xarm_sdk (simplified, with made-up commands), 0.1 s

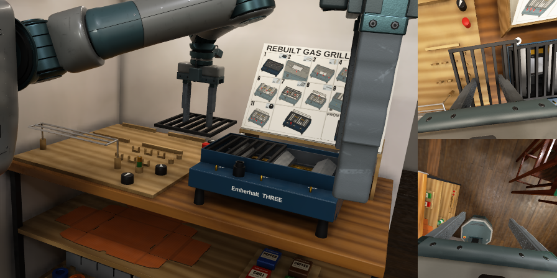R 668 -95 361, 0 0 -100, 0 -100 0, 128. L 278 678 178, 0 1 -100, 99 -13 0, 64. Base. Camera 644 -469 468, -26 92 -27, 95 29 8
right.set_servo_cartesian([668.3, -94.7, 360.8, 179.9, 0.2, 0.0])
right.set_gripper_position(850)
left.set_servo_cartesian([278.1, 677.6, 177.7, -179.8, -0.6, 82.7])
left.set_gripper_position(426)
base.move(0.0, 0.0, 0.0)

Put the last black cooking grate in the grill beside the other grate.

right.set_servo_cartesian([667.9, -95.0, 361.0, 180.0, 0.1, 0.0])
left.set_servo_cartesian([335.8, 644.0, 179.4, -179.9, -0.3, 82.5])
left.set_gripper_position(359)
